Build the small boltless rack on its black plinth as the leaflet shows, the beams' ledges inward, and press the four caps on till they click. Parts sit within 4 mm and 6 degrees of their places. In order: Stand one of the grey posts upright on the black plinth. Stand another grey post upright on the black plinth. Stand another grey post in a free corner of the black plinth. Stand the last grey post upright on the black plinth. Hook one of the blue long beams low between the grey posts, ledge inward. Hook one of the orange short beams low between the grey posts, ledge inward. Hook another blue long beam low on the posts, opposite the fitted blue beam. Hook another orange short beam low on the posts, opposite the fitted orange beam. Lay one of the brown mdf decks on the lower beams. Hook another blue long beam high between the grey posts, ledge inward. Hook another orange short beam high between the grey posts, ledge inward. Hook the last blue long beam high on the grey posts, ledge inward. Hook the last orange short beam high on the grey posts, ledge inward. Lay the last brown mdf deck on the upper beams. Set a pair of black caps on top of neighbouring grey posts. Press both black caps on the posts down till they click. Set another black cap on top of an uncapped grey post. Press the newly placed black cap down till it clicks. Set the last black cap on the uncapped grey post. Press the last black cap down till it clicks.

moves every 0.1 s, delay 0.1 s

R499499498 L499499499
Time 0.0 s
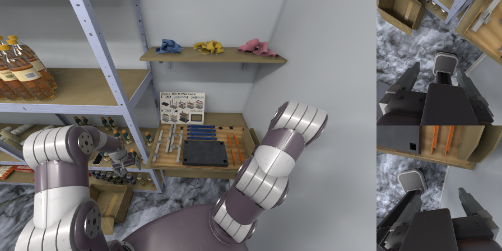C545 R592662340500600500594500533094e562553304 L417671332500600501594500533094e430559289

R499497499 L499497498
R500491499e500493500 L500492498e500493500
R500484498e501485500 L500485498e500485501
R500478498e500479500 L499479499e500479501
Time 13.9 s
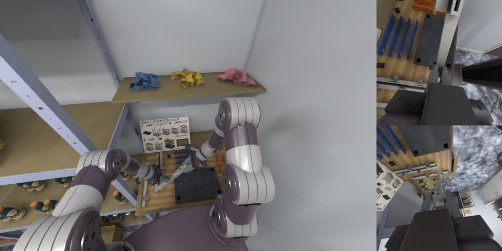C545 R493664333439579491515500401019e531555313 L467693330560579510516500401010e437585292

hold
L500499499500500500516
hold
hold
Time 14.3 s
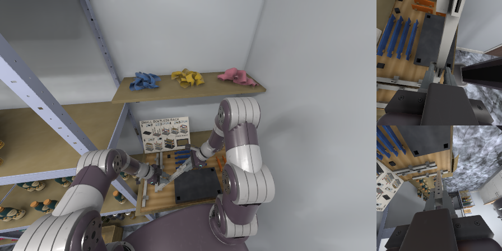C545 R493664333439579491515500401019e531555313 L467693330560579510516500401026e437585292

hold
L499498499
L493490498
R501499499500499500500 L486481497
R507497502503494499500 L481480499498497501500
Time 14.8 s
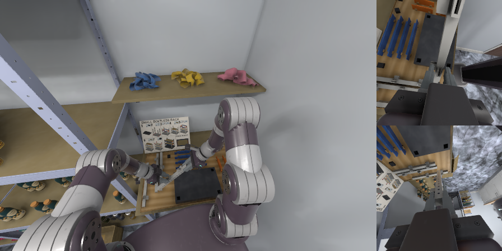C545 R493664333439579490515500401019e531555313 L465690329560579510516500401026e435582291

R514494507506489497500 L480484503496494503500
R523491513510482495500 L482493509494488505500
R531489518513475494500 L485503516492483506500
R536488522515472493500 L487513522491477507500
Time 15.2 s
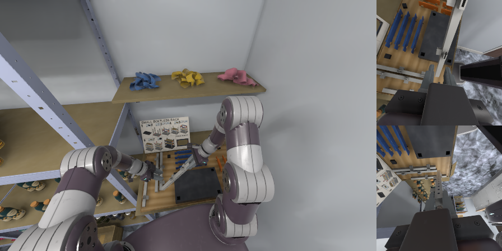C544 R500662338447584487536508407019e534552313 L457685332555583512529495404026e433578291

R537487523516471492500 L488519526491473509500
R537487523517470492500 L489522526491471511500
R537486523516469492500 L490523526491471512500
R537486523515469492500 L490523525492472512500
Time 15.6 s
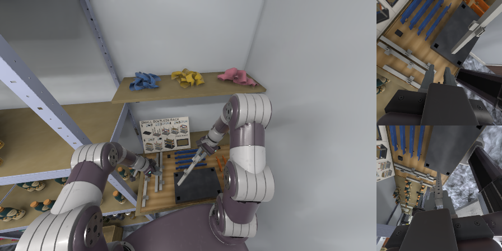C545 R516657347463592487573520435019e536550310 L452694343538591518564488424026e436582298

R538486524514469492500 L490524526494472512500
R538487524512469491500 L491525528496470510500
R537489524510469490500 L491527529497468508500
R532492520508473490500 L491527529499468505500
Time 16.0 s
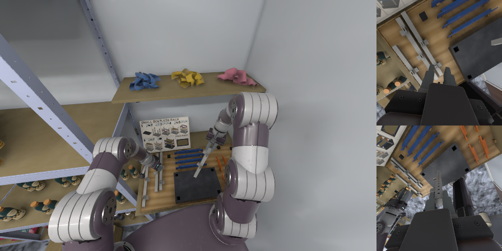C545 R531651358481598492596517478019e538550311 L447704355515597520591494459026e441589310

R526495517507478491500 L492527528501469504500
R521500513506482492500 L492529527502471503500
R517506509505486492500 L492533525502474502500
R511512505504491494500 L493533520502481502500
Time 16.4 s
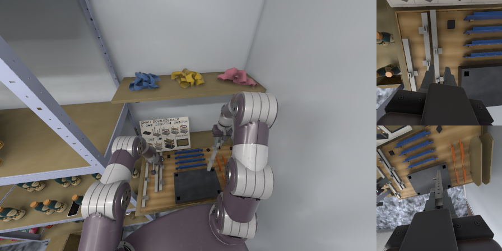C545 R542651365495600498599505510019e539551312 L444717367501597523600498502026e444603318

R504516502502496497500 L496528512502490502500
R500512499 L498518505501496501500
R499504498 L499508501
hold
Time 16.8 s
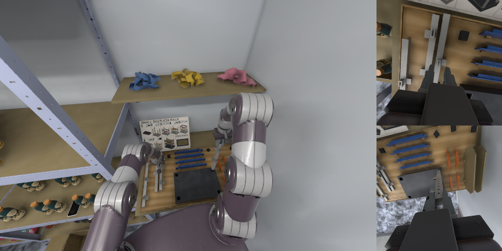C545 R545657367500600500599500515019e539553315 L443727372496597524599500515026e445613319

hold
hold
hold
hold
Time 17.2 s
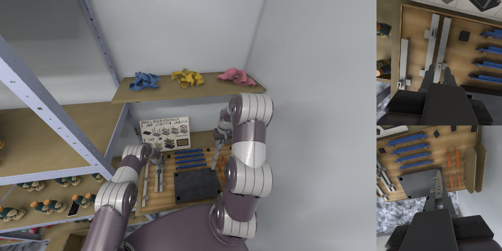C545 R545657367500600500599500515019e539553315 L443728372496597524599500515026e445614319

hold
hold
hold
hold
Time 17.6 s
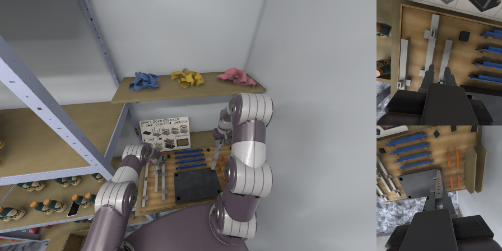C545 R545657367500600500599500515019e539553315 L443728372496597524599500515026e445614319

L504496489498500500500
L509492479496500499500
R499498498 L514490471493500499500
L515490467491500499500
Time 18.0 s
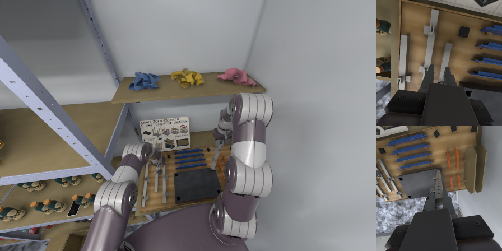C545 R545657367500600500599500515019e539553315 L446726367497598521599500515026e447608318

L514494469491500498500
L511499474491500498500
L507507484493500499500
L503513492
